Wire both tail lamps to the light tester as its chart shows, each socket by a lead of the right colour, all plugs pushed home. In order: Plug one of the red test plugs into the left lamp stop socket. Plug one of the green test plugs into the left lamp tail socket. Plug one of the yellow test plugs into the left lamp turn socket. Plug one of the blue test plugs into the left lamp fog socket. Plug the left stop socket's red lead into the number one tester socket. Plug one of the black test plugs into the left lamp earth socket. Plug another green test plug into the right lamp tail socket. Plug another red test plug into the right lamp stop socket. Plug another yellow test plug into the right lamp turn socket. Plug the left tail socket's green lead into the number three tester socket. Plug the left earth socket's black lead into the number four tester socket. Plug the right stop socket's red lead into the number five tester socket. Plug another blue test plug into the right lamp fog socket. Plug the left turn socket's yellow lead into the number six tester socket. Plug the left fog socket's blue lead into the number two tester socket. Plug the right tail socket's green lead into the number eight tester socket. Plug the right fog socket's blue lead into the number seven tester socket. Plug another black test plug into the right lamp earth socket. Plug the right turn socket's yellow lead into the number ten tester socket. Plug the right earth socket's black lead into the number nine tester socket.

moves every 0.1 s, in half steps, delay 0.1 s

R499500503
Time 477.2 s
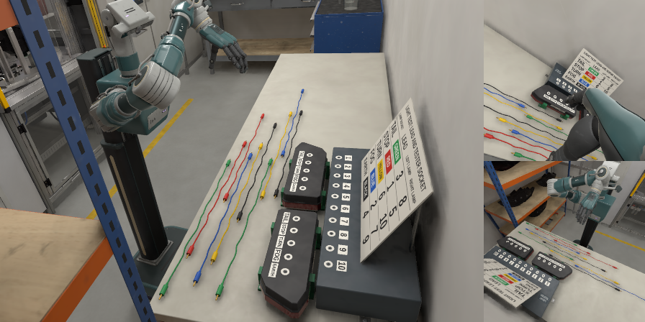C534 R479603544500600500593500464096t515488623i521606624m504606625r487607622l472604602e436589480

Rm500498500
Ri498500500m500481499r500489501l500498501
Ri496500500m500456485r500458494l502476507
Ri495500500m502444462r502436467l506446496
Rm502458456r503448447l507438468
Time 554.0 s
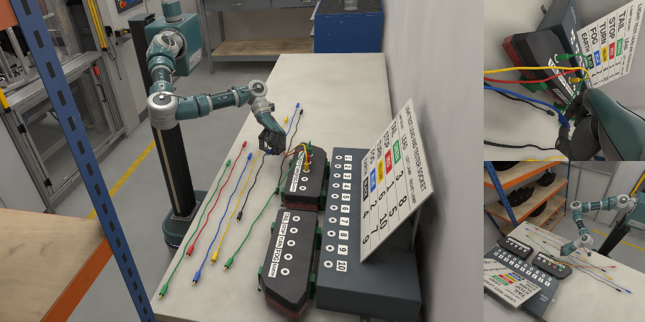C534 R508670516470584454583498444001t517535606i518558609m507545563r490543555l478542551e423626524

R535412458552504462500t501511495i502488493
R552434443552504462500t502513494i503486492
R564450429551504460500t502515492i503485490
R575470423551502460500t502516491i504483489
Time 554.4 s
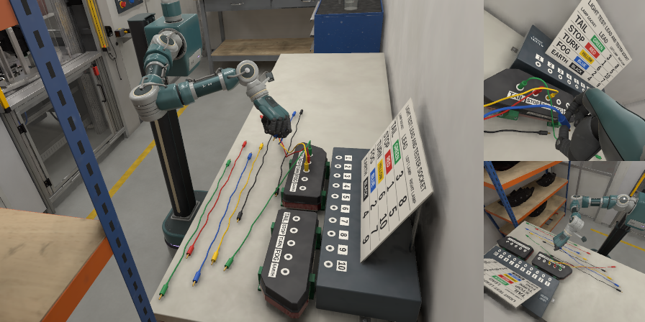C534 R516652508495599489581498441001t517535606i518558609m507545563r490543555l478542551e416618522

R576486420552502462500t503518490i504482488
R563516432552504462500
R545548450552504462500
R521582472548504464500i504482487e517546515
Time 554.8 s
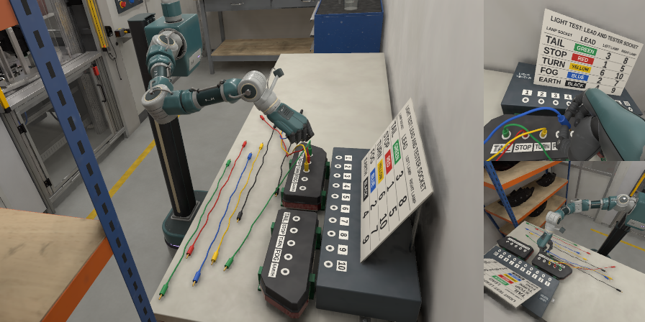C534 R534650492526591531579499438000t517536605i518557609m507545563r490543555l478542551e427624524

R504600490543504468500e507554517
R495594498528504478500e507556519
R495576504515502488500
R498542505
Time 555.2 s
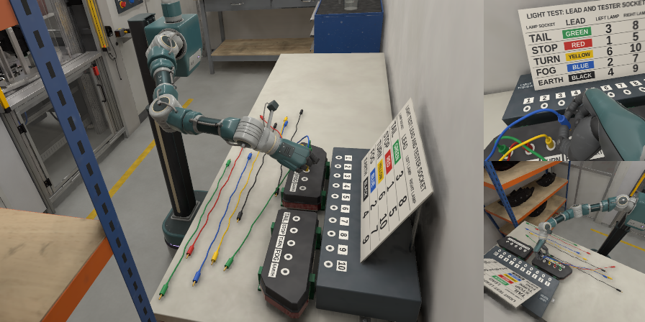C534 R536666489542574552577500436000t517536605i519557609m507545563r490543555l478542551e428632527

R498516505t502515492i503483489
Rt502511494i503487492m500500499
Rt501507497i501491495
hold
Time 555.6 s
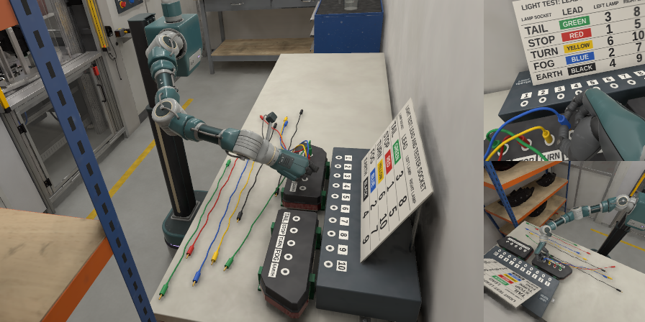C534 R536671489544572553577500436000t517536606i518557609m507545562r490543555l478542551e428635528

hold
hold
R498496505
hold
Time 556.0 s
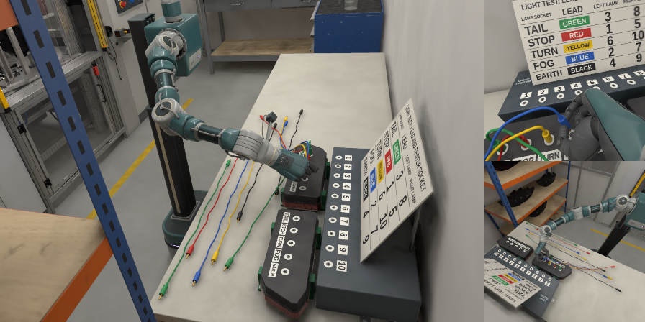C534 R536672489544572553577500436001t517535606i518557609m507545562r490543555l478542551e428635528

hold
hold
R498508501506500498500
R497516499509500496500
R497518499507500497500
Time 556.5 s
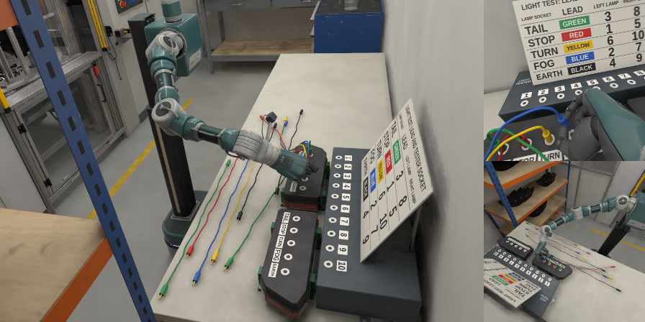C534 R536673489545570555577501436001t517535606i518557609m507545562r490543555l478542551e430637529

R496514501
R494510502
R494508502
R496504500
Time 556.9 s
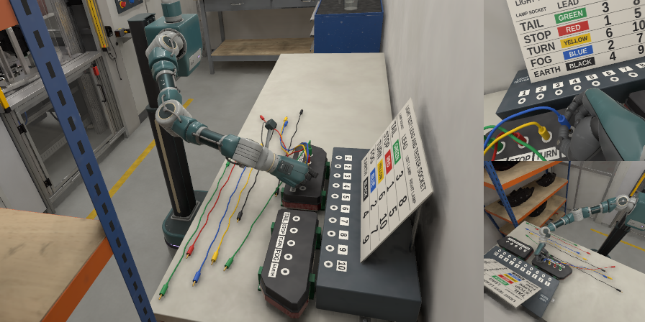C534 R535676489545569557577502436001t517535606i518557609m507545562r490543555l478542551e431638529

R495502498
R493504499t501510495i502489493m500500501
R493506499t502512494i503487492
Rt501514493i503486491
